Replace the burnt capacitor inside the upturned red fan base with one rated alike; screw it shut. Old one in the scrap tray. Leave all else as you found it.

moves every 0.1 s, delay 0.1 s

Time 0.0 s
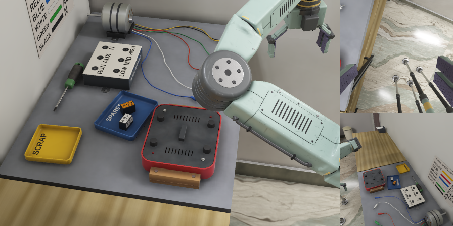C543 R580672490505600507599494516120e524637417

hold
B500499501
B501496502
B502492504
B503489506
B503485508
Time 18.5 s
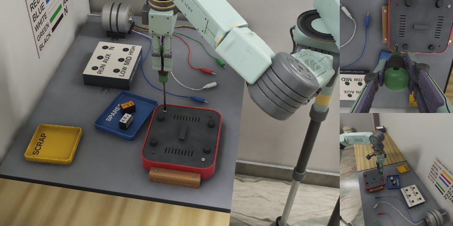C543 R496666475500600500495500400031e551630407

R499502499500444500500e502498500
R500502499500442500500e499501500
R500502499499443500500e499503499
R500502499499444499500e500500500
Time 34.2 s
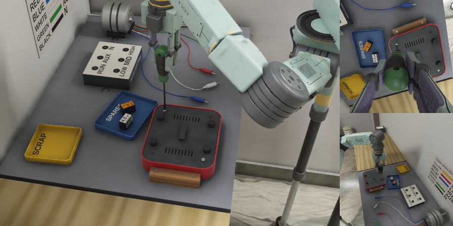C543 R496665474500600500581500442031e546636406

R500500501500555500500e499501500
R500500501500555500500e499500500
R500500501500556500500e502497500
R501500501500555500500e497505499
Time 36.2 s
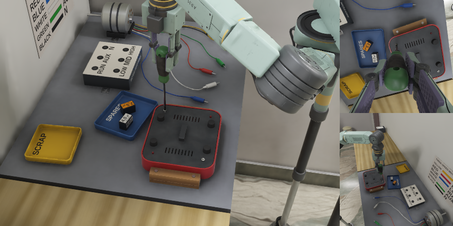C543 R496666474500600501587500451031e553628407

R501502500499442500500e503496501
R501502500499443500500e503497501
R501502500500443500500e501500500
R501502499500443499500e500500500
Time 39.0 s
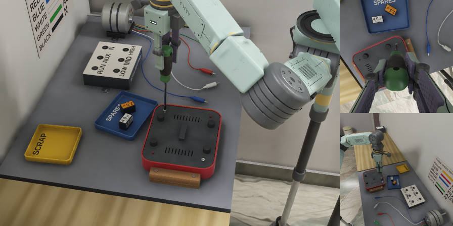C543 R496665474500600500564500577031e547636406

R499500500500555500500e498502500
R499500500500555500500e498502500
R499500500500555500500e500500500
R500499500500554500500e501498500
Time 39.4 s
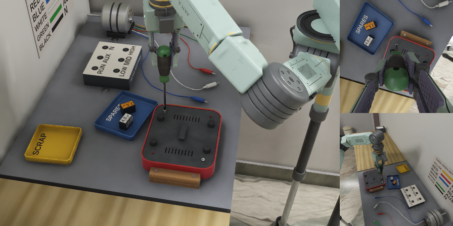C543 R496665474500600500600500508031e546636406

R500500500500555500500e500500500
R499500501500555500500e499500501
R499500501500555500500e498501501
R500500501500555500500e499500500
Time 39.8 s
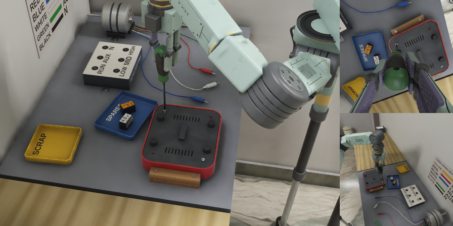C543 R496665474500600500581500441031e546636406

R500500501500555500500e502497500
R500500501500556500500e499501500
R501500501500556500500e498503500
R501500500500555500500e501499499
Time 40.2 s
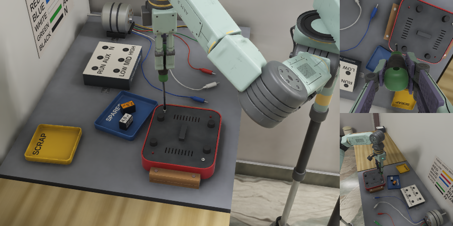C543 R496665475501600500513500401031e546636407

R501500500500554500500e497505499
R501500500500552500500
R500502501500533500500
R499503500500510500500
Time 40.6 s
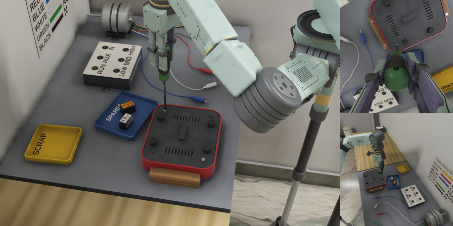C543 R496665475500600500434500425031e544639406

R500503500500479500500e509490499
R499503500500456500500
R499502499500445500500
R499502499500444500500
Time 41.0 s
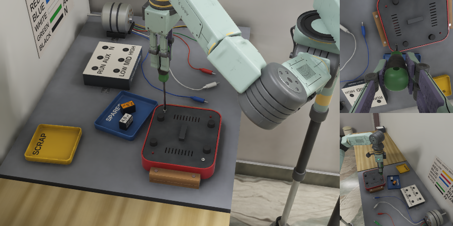C543 R496666475500600500465500406031e545637406

R499502499500443500500
R499502499499442500500e512484502
R500502499499443500500e505493501
R500502499500443500500e503497500
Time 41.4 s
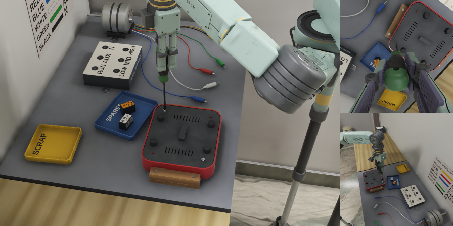C543 R496666475500600500545500411031e552628408

R500502499500444500500e501501499
R500502499499443499500e499502499
R500502499499443499500e500500500
R501502499500443500500e502499500
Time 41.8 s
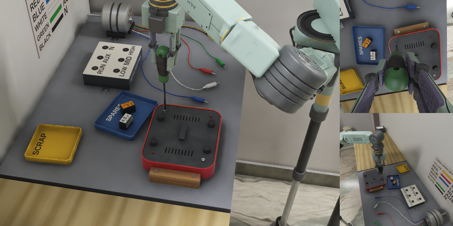C543 R496666474500600500596500471031e552628407

R501502499500443500500e500502499
R501502500499443499500e498502499
R500502500499444499500e500498501
R501502500500443499500e501498501
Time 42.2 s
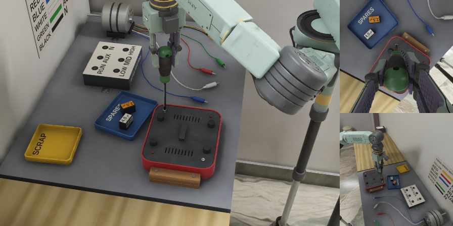C543 R496666474500600500587500549031e553628407

R501502500500442499500e500502499
R501502501500443499500e498503499
R501502501500443499500e500500500
R501502501500443499500e501499500
